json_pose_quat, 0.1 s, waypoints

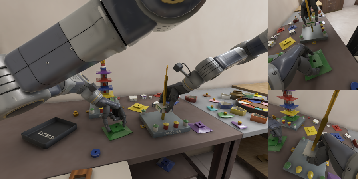R 357 35 91, 0 42 -91, 100 -1 0, 34, tips 16 13 124, 15 80 125, 6 45 62, -10 43 56, -22 42 51. L 360 256 22, -40 -11 -91, -26 96 0, 35, tips 15 -12 124, 15 -80 125, 6 -43 74, -10 -40 66, -21 -39 59. Camera -125 319 334, 92 -27 -29, -28 -96 1
{"right": {"position": [0.357, 0.035, 0.091], "rotation": [0.152, -0.693, -0.688, -0.152], "gripper": 0.034, "thumb": [0.016, 0.013, 0.124], "index": [0.015, 0.080, 0.125], "middle": [0.006, 0.045, 0.062], "ring": [-0.010, 0.043, 0.056], "little": [-0.022, 0.042, 0.051]}, "left": {"position": [0.360, 0.256, 0.022], "rotation": [0.211, 0.129, -0.968, 0.030], "gripper": 0.035, "thumb": [0.015, -0.012, 0.124], "index": [0.015, -0.080, 0.125], "middle": [0.006, -0.043, 0.074], "ring": [-0.010, -0.040, 0.066], "little": [-0.021, -0.039, 0.059]}}

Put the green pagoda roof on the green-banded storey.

{"right": {"position": [0.358, 0.035, 0.059], "rotation": [0.152, -0.687, -0.694, -0.153], "gripper": 0.019, "thumb": [0.016, 0.035, 0.120], "index": [0.017, 0.057, 0.121], "middle": [0.006, 0.044, 0.063]}, "left": {"position": [0.360, 0.257, 0.021], "rotation": [0.207, 0.135, -0.969, 0.026], "gripper": 0.029, "thumb": [0.015, -0.016, 0.124], "index": [0.015, -0.077, 0.125], "ring": [-0.010, -0.040, 0.065], "little": [-0.021, -0.038, 0.058]}}
